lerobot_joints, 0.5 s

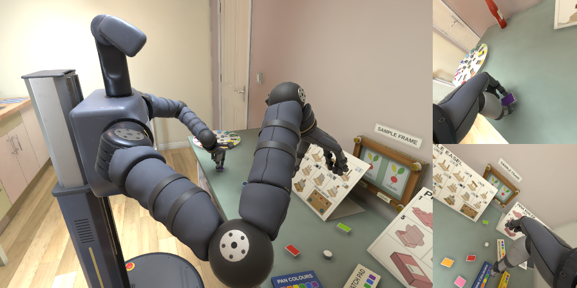R joints 69 58 -41 116 64 -98 44, 521 -283 291, 0 0 -100, 100 0 0, 96, tips 15 -12 123, 21 106 124, 4 106 125, -13 107 122, -28 104 102. L joints 62 54 -91 129 33 -106 128, 416 261 20, 0 0 -100, -60 -80 0, 12, tips 15 -27 125, 15 -64 126, 6 -43 74, -10 -40 66, -21 -39 60. Torso joints 575. Base. Camera 158 -736 604, 21 89 -41, 97 -24 -2
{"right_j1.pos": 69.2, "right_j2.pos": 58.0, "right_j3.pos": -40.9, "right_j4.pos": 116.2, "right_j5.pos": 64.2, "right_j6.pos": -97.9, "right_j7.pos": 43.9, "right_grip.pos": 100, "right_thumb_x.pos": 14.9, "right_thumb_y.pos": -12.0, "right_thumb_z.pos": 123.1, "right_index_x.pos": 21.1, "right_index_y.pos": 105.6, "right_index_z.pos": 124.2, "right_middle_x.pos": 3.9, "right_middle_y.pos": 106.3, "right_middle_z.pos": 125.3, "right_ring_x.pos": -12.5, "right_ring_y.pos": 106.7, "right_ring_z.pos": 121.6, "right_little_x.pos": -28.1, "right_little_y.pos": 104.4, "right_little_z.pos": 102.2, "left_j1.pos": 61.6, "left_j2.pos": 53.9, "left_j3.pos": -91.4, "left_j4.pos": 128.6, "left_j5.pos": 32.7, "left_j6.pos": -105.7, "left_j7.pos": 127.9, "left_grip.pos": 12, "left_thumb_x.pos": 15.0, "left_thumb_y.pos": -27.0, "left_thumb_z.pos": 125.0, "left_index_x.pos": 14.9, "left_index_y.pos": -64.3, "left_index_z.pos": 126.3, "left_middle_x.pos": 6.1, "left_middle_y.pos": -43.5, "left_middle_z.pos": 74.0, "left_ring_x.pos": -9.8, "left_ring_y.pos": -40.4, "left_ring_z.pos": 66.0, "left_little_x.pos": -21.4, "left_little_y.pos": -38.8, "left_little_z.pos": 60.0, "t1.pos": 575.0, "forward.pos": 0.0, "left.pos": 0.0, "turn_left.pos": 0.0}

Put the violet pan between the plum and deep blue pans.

{"right_j1.pos": 69.2, "right_j2.pos": 58.0, "right_j3.pos": -40.9, "right_j4.pos": 116.3, "right_j5.pos": 64.2, "right_j6.pos": -98.0, "right_j7.pos": 43.9, "right_grip.pos": 100, "right_thumb_x.pos": 14.9, "right_thumb_y.pos": -12.0, "right_thumb_z.pos": 123.1, "right_index_x.pos": 21.1, "right_index_y.pos": 105.6, "right_index_z.pos": 124.3, "right_middle_x.pos": 3.9, "right_middle_y.pos": 106.3, "right_middle_z.pos": 125.3, "right_ring_x.pos": -12.6, "right_ring_y.pos": 106.7, "right_ring_z.pos": 121.6, "right_little_x.pos": -28.1, "right_little_y.pos": 104.3, "right_little_z.pos": 102.2, "left_j1.pos": 62.9, "left_j2.pos": 55.7, "left_j3.pos": -90.0, "left_j4.pos": 130.5, "left_j5.pos": 34.3, "left_j6.pos": -106.3, "left_j7.pos": 126.2, "left_grip.pos": 0, "left_thumb_x.pos": 16.0, "left_thumb_y.pos": -43.7, "left_thumb_z.pos": 120.4, "left_index_x.pos": 17.0, "left_index_y.pos": -49.4, "left_index_z.pos": 121.1, "left_middle_x.pos": 6.1, "left_middle_y.pos": -43.7, "left_middle_z.pos": 68.8, "left_ring_x.pos": -9.7, "left_ring_y.pos": -40.4, "left_ring_z.pos": 60.6, "left_little_x.pos": -19.9, "left_little_y.pos": -38.8, "left_little_z.pos": 54.5, "t1.pos": 575.0, "forward.pos": 0.1, "left.pos": 0.0, "turn_left.pos": 0.0}
